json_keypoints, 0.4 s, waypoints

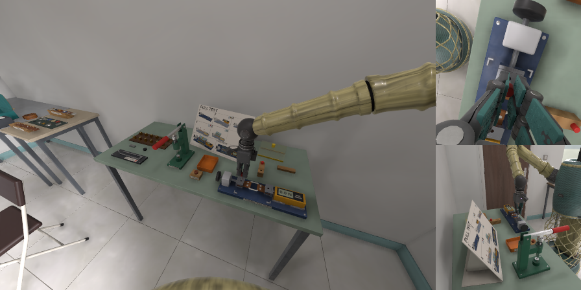R 640 -25 125, 0 0 -100, 98 -20 0, 10. Base. Camera 137 13 626, 81 13 -57, 16 -99 0
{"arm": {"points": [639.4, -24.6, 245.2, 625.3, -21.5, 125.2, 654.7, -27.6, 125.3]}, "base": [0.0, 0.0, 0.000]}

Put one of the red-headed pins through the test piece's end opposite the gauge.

{"arm": {"points": [639.7, -23.4, 222.9, 630.4, -21.4, 102.8, 650.2, -25.4, 103.0]}, "base": [0.2, 0.0, 0.000]}
